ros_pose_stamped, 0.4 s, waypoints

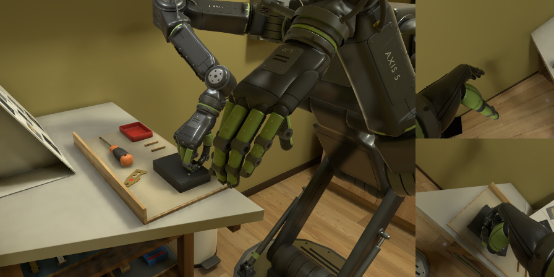R 417 -98 34, -1 0 -100, 98 21 -1, 0, tips 17 36 105, 20 55 108, 7 45 65, -10 42 58, -22 41 52. L 558 225 265, 0 0 -100, -100 0 0, 96, tips 15 12 123, 21 -106 124, 4 -106 125, -13 -107 122, -28 -104 102. Base. Camera 833 483 470, -55 -71 -44, -80 60 2
right_pose: {position: {x: 0.4175, y: -0.0978, z: 0.0335}, orientation: {x: -0.629, y: -0.777, z: 0.004, w: 0.003}}
right_gripper: {position: 0.0000}
right_thumb: {thumb_x: 0.0169, thumb_y: 0.0361, thumb_z: 0.1055}
right_index: {index_x: 0.0200, index_y: 0.0548, index_z: 0.1078}
right_middle: {middle_x: 0.0068, middle_y: 0.0449, middle_z: 0.0651}
right_ring: {ring_x: -0.0098, ring_y: 0.0421, ring_z: 0.0575}
right_little: {little_x: -0.0219, little_y: 0.0407, little_z: 0.0523}
left_pose: {position: {x: 0.5578, y: 0.2249, z: 0.2651}, orientation: {x: 0.707, y: -0.707, z: -0.001, w: 0.001}}
left_gripper: {position: 0.0960}
left_thumb: {thumb_x: 0.0150, thumb_y: 0.0120, thumb_z: 0.1231}
left_index: {index_x: 0.0211, index_y: -0.1056, index_z: 0.1242}
left_middle: {middle_x: 0.0040, middle_y: -0.1062, middle_z: 0.1253}
left_ring: {ring_x: -0.0125, ring_y: -0.1069, ring_z: 0.1215}
left_little: {little_x: -0.0281, little_y: -0.1044, little_z: 0.1022}
base: {forward: 0.0000, left: 0.0000, turn_left: 0.000}

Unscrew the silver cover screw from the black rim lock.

right_pose: {position: {x: 0.4195, y: -0.0958, z: 0.0329}, orientation: {x: -0.366, y: -0.931, z: 0.001, w: 0.003}}
right_thumb: {thumb_x: 0.0185, thumb_y: 0.0443, thumb_z: 0.1016}
right_index: {index_x: 0.0208, index_y: 0.0458, index_z: 0.1029}
right_middle: {middle_x: 0.0068, middle_y: 0.0448, middle_z: 0.0644}
right_ring: {ring_x: -0.0098, ring_y: 0.0427, ring_z: 0.0568}
right_little: {little_x: -0.0218, little_y: 0.0412, little_z: 0.0520}
left_pose: {position: {x: 0.5579, y: 0.2256, z: 0.2650}, orientation: {x: 0.707, y: -0.707, z: -0.001, w: 0.001}}
base: {forward: 0.0000, left: -0.0003, turn_left: 0.000}
